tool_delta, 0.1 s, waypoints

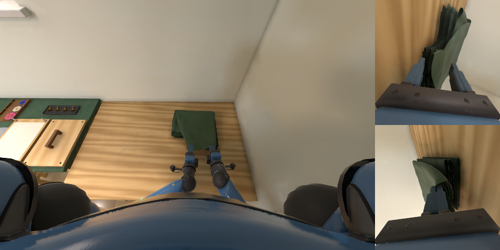R 144 730 306, -2 48 88, 1 88 -48, 2. L 18 744 295, 7 47 88, 4 -88 47, 56. Base. Head 0 57. Camera 1641, 0 84 54, 100 0 0

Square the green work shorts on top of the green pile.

R501514508499500500498 L500501501501500500500 B500499500 E503499
